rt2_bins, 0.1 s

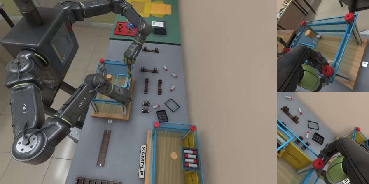R 420 -189 212, -1 0 -100, 98 17 -1, 16, tips 12 28 124, 24 62 125, 6 56 124, -10 41 58, -21 40 52. L 421 89 213, 2 0 -100, 63 77 1, 15, tips 14 -30 124, 25 -64 126, 6 -55 124, -10 -41 57, -21 -40 52. Base. Camera 519 -572 892, -3 55 -83, 100 10 3

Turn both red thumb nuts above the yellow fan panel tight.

0 129 127 128 129 127 92 250 128 128 128 128 128 128 128 128 128 128 128 128 128 128 128 128 127 128 128 128 92 254 128 128 128 128 128 128 128 128 128 128 128 128 128 128 128 128 128 128
